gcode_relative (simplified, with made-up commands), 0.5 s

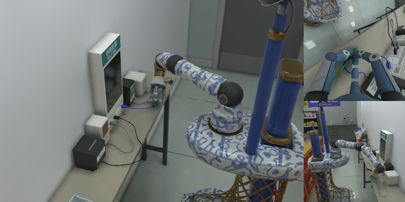R 460 -279 813, -6 70 -71, 84 42 35, 4, tips 0 -12 146, 4 2 142, -10 9 147. Base. Camera 64 1328 1977, 21 -79 -57, -97 -26 0

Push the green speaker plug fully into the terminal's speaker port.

G91 G1 X0.0 Y0.5 Z0.4 A0.0 B0.0 C-0.3 S0.0
M100 (thumb) 0.0 -0.9 0.9
M100 (index) 1.2 0.4 1.4
M100 (middle) -1.1 1.0 1.1
